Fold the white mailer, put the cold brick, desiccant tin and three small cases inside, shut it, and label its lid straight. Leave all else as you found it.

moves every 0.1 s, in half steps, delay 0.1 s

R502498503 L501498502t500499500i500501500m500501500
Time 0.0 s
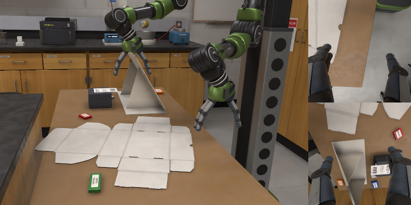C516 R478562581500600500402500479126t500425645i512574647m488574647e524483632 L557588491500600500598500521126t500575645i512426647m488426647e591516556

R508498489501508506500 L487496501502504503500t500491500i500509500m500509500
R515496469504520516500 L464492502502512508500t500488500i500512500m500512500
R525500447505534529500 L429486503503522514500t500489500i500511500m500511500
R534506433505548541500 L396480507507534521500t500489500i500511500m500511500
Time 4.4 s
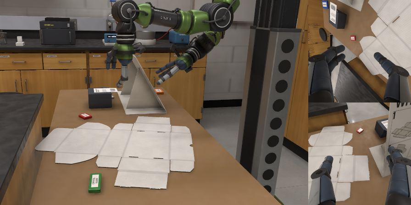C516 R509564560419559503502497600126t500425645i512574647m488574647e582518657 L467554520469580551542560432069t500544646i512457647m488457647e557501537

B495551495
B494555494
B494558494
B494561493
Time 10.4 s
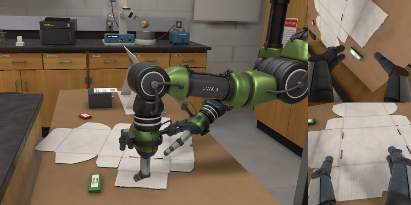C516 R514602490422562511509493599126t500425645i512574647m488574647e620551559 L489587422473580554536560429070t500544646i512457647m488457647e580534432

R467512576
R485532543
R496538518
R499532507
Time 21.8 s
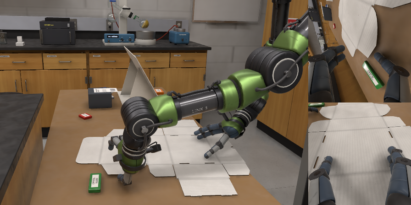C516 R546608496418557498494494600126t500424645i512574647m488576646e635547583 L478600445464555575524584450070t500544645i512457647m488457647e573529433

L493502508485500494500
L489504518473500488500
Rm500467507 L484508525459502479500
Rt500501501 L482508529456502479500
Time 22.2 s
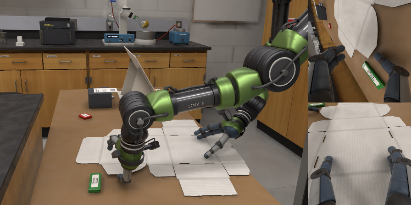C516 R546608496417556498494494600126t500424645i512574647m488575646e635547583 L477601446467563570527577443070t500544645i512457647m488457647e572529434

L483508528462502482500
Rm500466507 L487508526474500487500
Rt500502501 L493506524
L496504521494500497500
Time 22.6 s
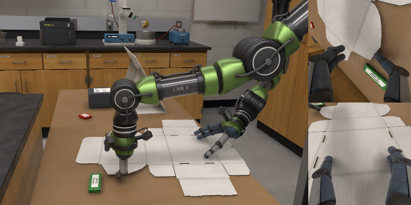C516 R546608496418557498494494600126t500424645i512574647m488575646e635547583 L475602450474579556533561428070t500544645i512457647m488457647e566524441

L500506516
L500500512t500498501
Rt500502501m500465507 L500490509
L500482509t500496501
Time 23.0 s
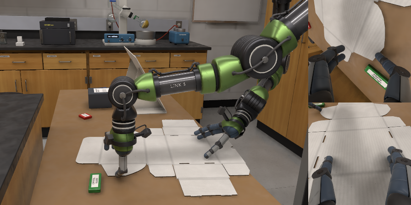C516 R547608496418556498494494600126t500424645i512574647m488575646e635547583 L474602452475581553534559427073t500547645i512457647m488457647e564523442

Rt500503501 L502476508
L501470511t500493500
Rm500464507 L500464516t500492500
L500460521t500491500
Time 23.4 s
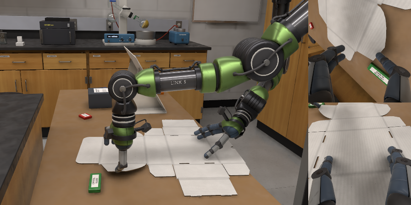C516 R547608496418557498494494600126t500424645i512574647m488575646e635547583 L474597453475581553534559427074t500549646i512457647m488457647e566524443

L498462526t500490500
Rt500504501 L500470525t500490500
Rm500463507 Lt500490500
L502498503
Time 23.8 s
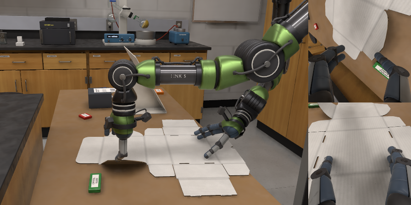C516 R546608496418557498494494600126t500424645i512574647m488575646e635547583 L474591456475581553534559426070t500545646i512457647m488457647e567525444

L502508483
L503516464505500502500
Rt500505502m500463507 L503522452509500504500t500497500
Rm500463507 L506524449519500510500t500499500
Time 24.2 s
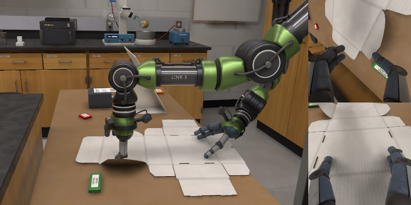C516 R546608496418557499494494600126t500423644i512574647m488575646e635547583 L474592453475580554533560427065t500539646i512457647m488457647e567526443

Rt500506503m500463507 L509526451533500514500t500502500
Rm500462507 L512528456542500518500t500505500
L512526464546500520500t500505500
Rt500507503 L511526475538500518500t500504500
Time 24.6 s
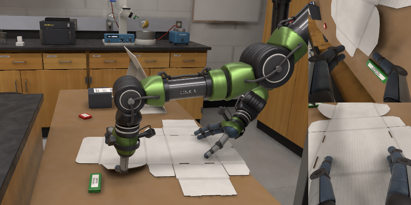C516 R546608496418557499494494600126t500424645i512574647m488575646e635547583 L476596446469567568528574439067t500541646i512457647m488457647e570527437

L510528492523500512500
L506526503511498508500
L504518507
Rt500507503m500461507
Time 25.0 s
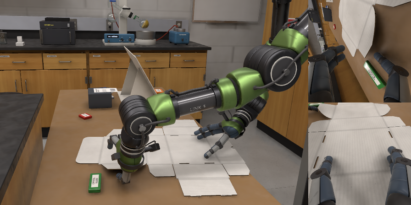C516 R546608496418557499494494600126t500424645i512574647m488575646e635547583 L477600445465555576523584450069t500544646i512457647m488457647e572528433

L500502500500500500500
hold
Rt500508503
L498502501
Rm500460507 L498502513
L498502526
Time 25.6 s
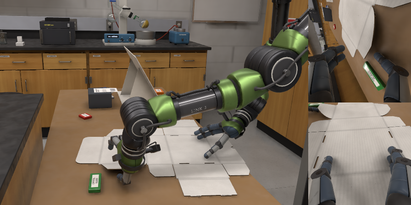C516 R546608496418557498494494600126t500424645i512574647m488575646e635547583 L477600445465555576523584450069t500544646i512457647m488457647e572528433

L498502538
L499500544
Rt500508503 L502500545502502499500
L503496542501502502500
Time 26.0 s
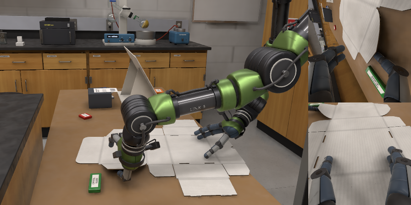C516 R547608496418557498494494600126t500424645i512574647m488575646e635547583 L477600451465555576523584450069t500544646i512457647m488457647e573529435

Rm500459507 L509472532504508507500
Rt500509504 L515448519507512512500
L527424508510518517500
L538410502510520522500
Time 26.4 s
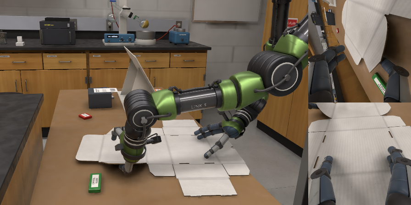C516 R547608496418557498494494600126t500424645i512574647m488575646e635547583 L479597456466553578518585451070t500545646i512457647m488457647e577533438

L552406499511522524500
L563410497514522524500
Rt500509503m500458507 L572416499514524524500t500497500
L579422497514522524500
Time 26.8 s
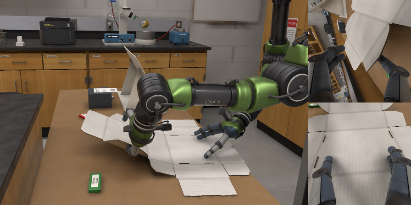C516 R547608496418557498494494600126t500424646i512574647m488575646e635547583 L486582457469544584502589454072t500546646i512457647m488457647e587539438

L587432500514522524500
L593440498515522523500t500496499
L598452500515522523500
L603462500515520523500t500496499
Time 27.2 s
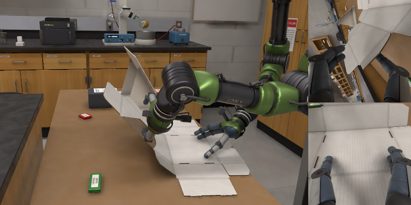C516 R547608496418557498494494600126t500425645i512574647m488575646e635547583 L500569457474534590484591461071t500546646i512457647m488457647e599545438

L607474500515520523500t500496500
Rt500509503m500457507 L609482499515518523500
L610494500513516520500
L610504505510512513500
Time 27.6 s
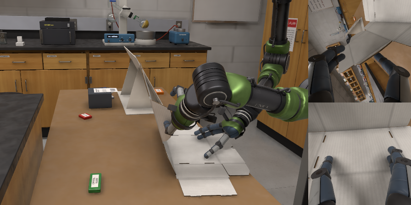C516 R547608496418557498494494600126t500425645i512574647m488575646e635547583 L517564457480523595468590471070t500544645i512457647m488457647e613549441

L610518508505506504500
Rt500510504 L607528511498502497500
Rm500457507 L600542515486498483500
L590552521474496473500
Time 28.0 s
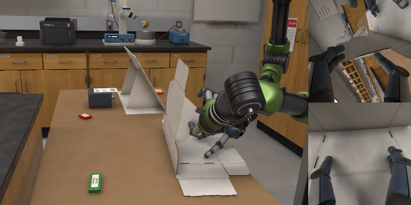C516 R547608496418557499494494600126t500425645i512574647m488574646e635547583 L536565458483520597462589475069t500544645i512457647m488457647e628551446

L571554520471494468500
L554548518474494473500
L531532510483496482500t500499501
L511516503493498492500
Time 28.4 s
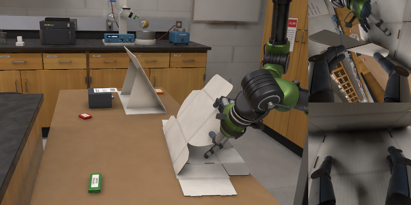C516 R547608496418557499494494600126t500424645i512574647m488574647e635547583 L549574461484536592476589461068t500542645i512457647m488457647e639551452

L486492496506502503500t500500501
Rt500511504 L465472490518506515500
L438456484525508525500
L419448479529508527500t500501500
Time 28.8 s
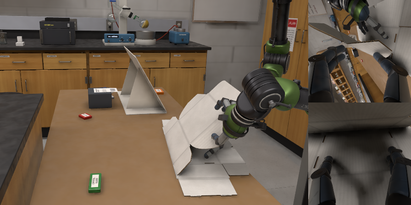C516 R547608496418557499494494600126t500424645i512574647m488574647e635547583 L549574461484536592476589461068t500542646i512457647m488457647e639551452

L403452478524506523500
L394460482518502515500t500502499
L390472488507498505500
L390484492501494497500
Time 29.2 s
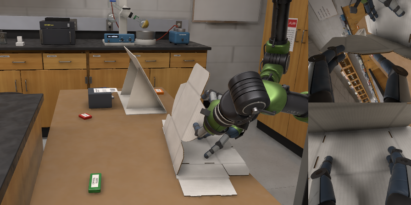C516 R547608496418557499494494600126t500424645i512574647m488574647e635547583 L535565458484520597463589475069t500543646i512457647m488457647e626551446

L400494496494490490500t500501500
Rt500512504 L408502496492488486500t500501500
Rm500459506 L418508493490486483500
R499528507 L427512484491488484500
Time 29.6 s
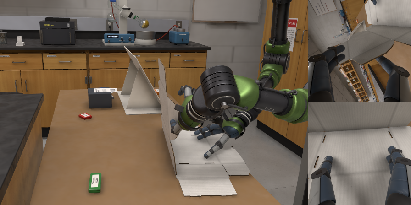C516 R547608496418557499494494600126t500424645i512574647m488574647e635547583 L518563457481522596467590473070t500544645i512457647m488457647e613549441

R499512507 L438514463490488487500
R498492508 L453516441490490487500
R492476507496502489500t500511504 L486522434493484483500t500499500
R481466504495502482500t500505502m500468504 L521526443495478478500
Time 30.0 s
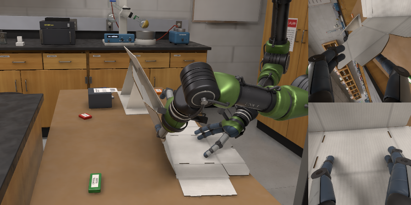C516 R547607497418558500495493600122t500430647i512574647m488565649e635547583 L507566452477528593476591467070t500545645i512457647m488457647e603546437

R470468503495502471500t500494498m500484502 L555534479493466472500
R460474506496500461500t500490497m500522498 L579540518493458467500
R451482507498498451500t500491497m500535495 L593548551490450462500
R442486507499496441500m500533493 L602554572486444458500
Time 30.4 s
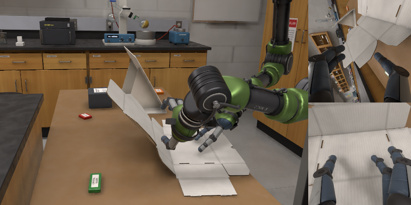C516 R542603498428569501496495600109t500430648i512574647m488540654e637547579 L513571446467536587496592461070t500544645i512457647m488457647e610549439

R433486507499496436500t500498499m500520494 L607558580483438457500
R427486509500498434500 L610558583479436459500
R432492510500498438500 L616554580478434464500
R444502511503498448500 L620548575478436469500
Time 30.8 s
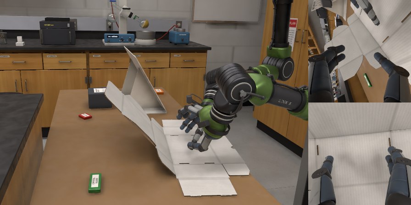C516 R532602499455589499493497600126t500425646i512574647m488573647e628551564 L529581458451553569532585458070t500544645i512457647m488457647e633551449

R462516510502500462500 L625544572478438473500
R481530506502500478500 L629538570481440478500
R493536504 L628536569484440479500
R500534500 L627534567487440480500
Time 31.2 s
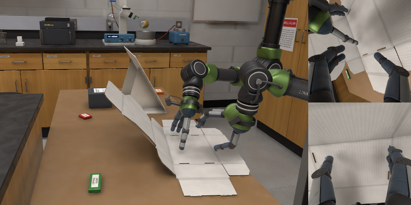C516 R525604500478597500492498600126t500425646i512574647m488574647e614551556 L549589470441569541560572464070t500544645i512457647m488457647e657548446

R500528500 L615532559489446481500
R500526500 L595526548491456484500
R500522500 L567520534493470488500
L536512519498482492500
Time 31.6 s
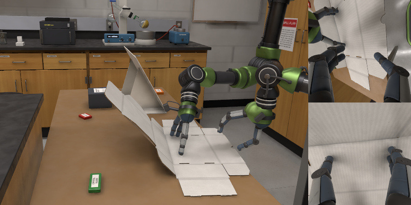C516 R525608500479598500492498600126t500425646i512574647m488575646e613551555 L568594480439578516575563480070t500544645i512457647m488457647e662545431

Rm500498501
Rt500499499
R502520503m500497501
hold
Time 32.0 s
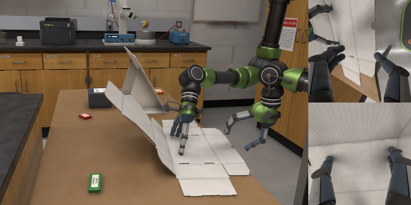C516 R525608500479598500492499600126t500426646i512574647m488576646e612551555 L573596482440580510578560486070t500544645i512457647m488457647e661544427

Rt500498500m500496502 L498500501
Rm500496502
L499500503
Rm500496502
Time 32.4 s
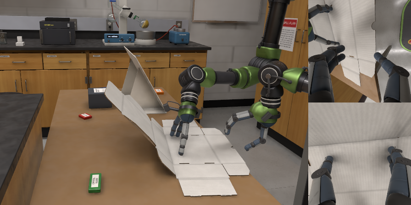C516 R525608500479598500492498600126t500425646i512574647m488575646e613551555 L573596482441580511579560486070t500544645i512457647m488457647e661544427

Rm500495502
L498500501
hold
Rt500499499
Rm500495502
R501522502m500494502
R501528502
R501534502 L498500501
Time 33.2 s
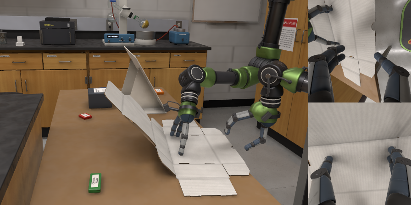C516 R525608500479598500492498600126t500425645i512574647m488575646e612551555 L573596482441580511579560486070t500544645i512457647m488457647e660545427

hold
R502534503m500493503
Rm500492503
hold
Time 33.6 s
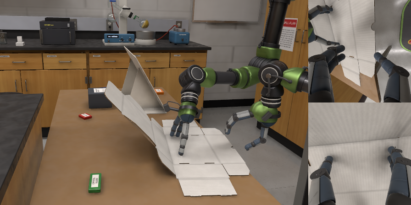C516 R525608500478598500492498600126t500425645i512574647m488576645e612551555 L573596482441580511578560486070t500544645i512457647m488457647e660544427

Rm500491504
hold
Rm500490504
Rm500490504 L496500500
L495500498
Rt500500501
Rm500489504 L495502498
hold
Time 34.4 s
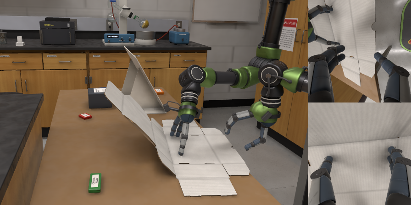C516 R525608500479598500492498600126t500424645i512574647m488576646e612551555 L573595482441580511578560486070t500544645i512457647m488457647e660545427

hold
Rm500488505 L497518499
L500536500
L499550498
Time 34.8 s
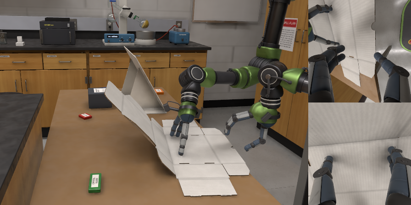C516 R525608500479598500492498600126t500424646i512574647m488575646e612551555 L573597482441580511578560486070t500544645i512457647m488457647e660545428

L497556499
Rt500501499m500487504 L493552499
L486544499
L478528498
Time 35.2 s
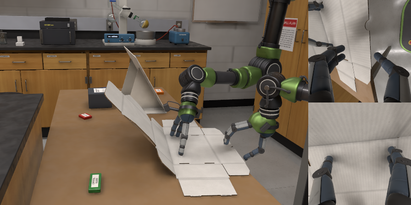C516 R525608500479598500492498600126t500424645i512574647m488575646e612551555 L572605482441580511578560486070t500544645i512457647m488457647e660545427

L473514497
Rm500486505 L469504497
R502534503t500501501m500485505 L466502496
Rt500502502 L465500499
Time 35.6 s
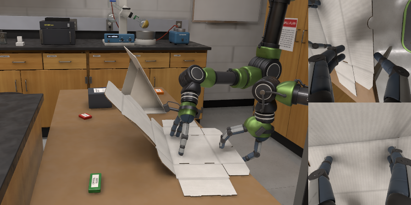C516 R525608500479598501492498600126t500424644i512574647m488576646e612551555 L569608481441580511578560486070t500544645i512457647m488457647e659546430

L467496498
Rm500485505 L477486499
Rm500484505 L484470500
L487458501
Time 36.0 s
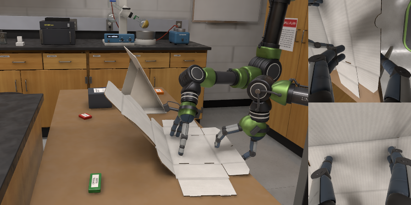C516 R525608500478598500493498600126t500424645i512574647m488575646e612551555 L565607481441580511579560486074t500548645i512457647m488457647e657547433

L488448500t500494501
Rt500503501 L488444500t500493501
Rm500483505 L487442501t500492501
Rm500483506 L487444501t500493500
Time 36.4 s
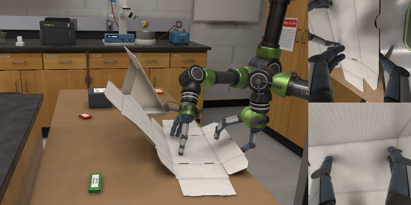C516 R524608500479598500493498600126t500424645i512574647m488575646e612551555 L564599481441580511578560486072t500546646i512457647m488457647e657547434

L487450501t500494500
Rm500482506 L490464499
Rt500503502
Lt500495499
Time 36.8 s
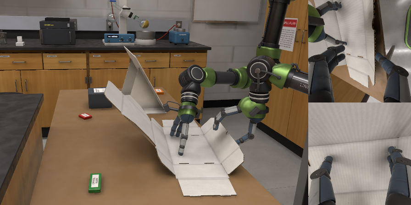C516 R524608500479598500493498600126t500424645i512574647m488575646e612551555 L562591481440580511578561486070t500544646i512457647m488457647e655547435

Rt500504502m500481506 Lt500495499
hold
hold
L481490499
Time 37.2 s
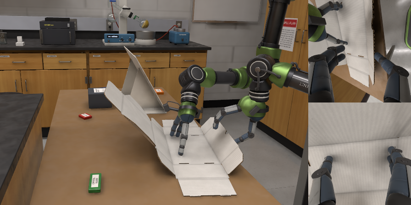C516 R524608500479598500493498600126t500424645i512574647m488575646e612551555 L562591481440580511578561486069t500544646i512457647m488457647e655548435

Rm500480506 L464480497499502498500
L447474495
L442472495499500503500
Rt500505502 L451478491501494513500
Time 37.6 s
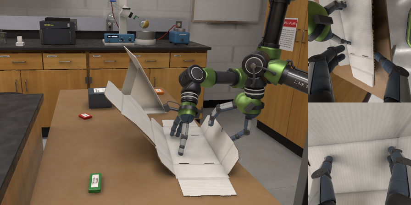C516 R525608500478598500493498600126t500424645i512574647m488575646e612551555 L557588481441580511578560485069t500544645i512457647m488457647e652549438

Rm500479506 L465484487503488526500
L481488483504482539500
L489492481506480547500
L487496480506480543500
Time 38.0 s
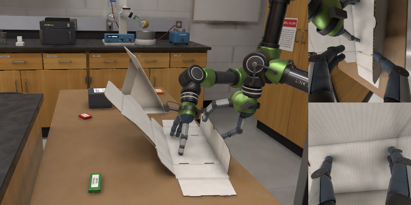C516 R524608500479598500493498600126t500424645i512574647m488575646e612551555 L552584479429570507569572492069t500543645i512457647m488457647e653549438

Rt500506502m500478506 L476502481503484530500t500497500
L459512484501488513500
L446522485499492498500t500498500
L438532484500494488500
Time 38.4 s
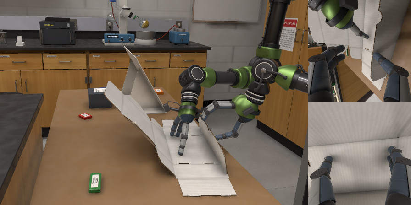C516 R524608500478598500493498600126t500424645i512574647m488575646e612551555 L548584476418558502558582499068t500542645i512457647m488457647e659546434

L437536482499494482500t500499500
Rm500477507 L442538482499494482500t500501501
Rt500507503 L450536484499494482500
L465528490t500502501
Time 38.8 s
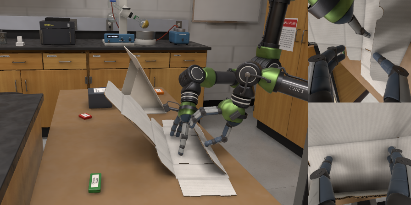C516 R524608500478598501493498600126t500424645i512574647m488575646e612551555 L539589473424565499565576501067t500541645i512457647m488457647e650549441

Rm500476506 L480518493
L496506497498502505500t500503501
Rt500508503 L514494504498504513500t500504501
Rt500508504 L533484509499506519500
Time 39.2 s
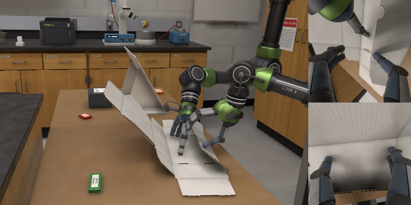C516 R524608500478598501493498600126t500424645i512574647m488575646e612551555 L538590473426567498567574502067t500541645i512457647m488457647e646550443

L549478514500508521500t500505500
Rt500508504 L562478516500508521500t500505500
Rm500475507 L568484515500508521500
Rt500509503 L570496514
